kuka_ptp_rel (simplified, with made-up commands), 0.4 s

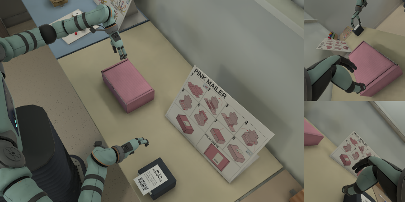R joints 42 77 -57 129 20 -60 104, 495 -235 123, 41 12 -90, 90 9 42, 50, tips 13 8 105, 17 71 106, 4 69 106. L joints 55 45 -20 71 118 -104 -21, 579 248 152, 0 -2 -100, -28 96 -2, 43, tips 12 -11 105, 17 -67 105, 4 -68 105. Torso joints 248. Base. Camera 348 -716 1207, 22 51 -83, 92 -38 0

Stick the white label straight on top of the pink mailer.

R: PTP_REL {A1 -19.94, A2 2.99, A3 4.16, A4 3.72, A5 -35.17, A6 -4.21, A7 17.84}
R: GRIP(36.2)
R: SET_thumb({thumb_x 0.0, thumb_y 4.0, thumb_z 0.0})
R: SET_index({index_x 0.0, index_y -5.8, index_z 0.0})
R: SET_middle({middle_x 0.0, middle_y -2.8, middle_z 0.1})
L: PTP_REL {A1 -0.09, A2 -0.12, A3 -0.02, A4 -0.09, A5 -0.14, A6 0.09, A7 -0.12}
L: GRIP(43.8)
SET_torso({t1 1.0})
